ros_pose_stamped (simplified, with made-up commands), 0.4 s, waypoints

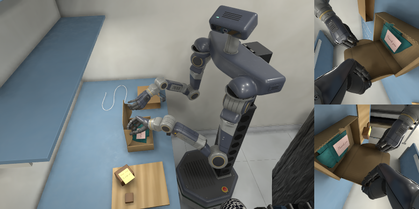R 540 -151 160, 79 -34 -50, 39 92 0, 0, tips 15 37 124, 22 50 125, 4 54 125, -12 57 121, -28 50 109. L 571 51 162, 87 8 -49, -10 100 0, 0, tips 15 -38 124, 21 -51 125, 4 -53 125, -12 -55 121, -27 -50 109. Base. Camera 576 809 1026, -15 -73 -67, -97 23 -3
right_pose: {position: {x: 0.5401, y: -0.1512, z: 0.1599}, orientation: {x: 0.173, y: 0.849, z: -0.100, w: 0.488}}
right_gripper: {position: 0.0000}
right_thumb: {thumb_x: 0.0152, thumb_y: 0.0369, thumb_z: 0.1239}
right_index: {index_x: 0.0216, index_y: 0.0497, index_z: 0.1254}
right_middle: {middle_x: 0.0045, middle_y: 0.0535, middle_z: 0.1250}
right_ring: {ring_x: -0.0118, ring_y: 0.0568, ring_z: 0.1210}
right_little: {little_x: -0.0281, little_y: 0.0499, little_z: 0.1094}
left_pose: {position: {x: 0.5712, y: 0.0511, z: 0.1618}, orientation: {x: -0.041, y: 0.863, z: 0.024, w: 0.503}}
left_gripper: {position: 0.0000}
left_thumb: {thumb_x: 0.0150, thumb_y: -0.0377, thumb_z: 0.1240}
left_index: {index_x: 0.0215, index_y: -0.0508, index_z: 0.1249}
left_middle: {middle_x: 0.0035, middle_y: -0.0525, middle_z: 0.1246}
left_ring: {ring_x: -0.0119, ring_y: -0.0549, ring_z: 0.1206}
left_little: {little_x: -0.0274, little_y: -0.0504, little_z: 0.1093}
base: {forward: 0.0000, left: 0.0000, turn_left: 0.000}

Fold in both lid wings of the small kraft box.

right_pose: {position: {x: 0.5400, y: -0.1518, z: 0.1596}, orientation: {x: 0.149, y: 0.854, z: -0.086, w: 0.492}}
right_thumb: {thumb_x: 0.0161, thumb_y: 0.0491, thumb_z: 0.1190}
right_index: {index_x: 0.0204, index_y: 0.0411, index_z: 0.1219}
right_middle: {middle_x: 0.0046, middle_y: 0.0521, middle_z: 0.1245}
right_ring: {ring_x: -0.0117, ring_y: 0.0566, ring_z: 0.1209}
right_little: {little_x: -0.0279, little_y: 0.0498, little_z: 0.1094}
left_pose: {position: {x: 0.5722, y: 0.0526, z: 0.1613}, orientation: {x: -0.016, y: 0.865, z: 0.009, w: 0.502}}
left_thumb: {thumb_x: 0.0152, thumb_y: -0.0500, thumb_z: 0.1199}
left_index: {index_x: 0.0205, index_y: -0.0451, index_z: 0.1223}
left_middle: {middle_x: 0.0045, middle_y: -0.0506, middle_z: 0.1233}
left_little: {little_x: -0.0275, little_y: -0.0508, little_z: 0.1093}
base: {forward: -0.0002, left: 0.0000, turn_left: 0.000}
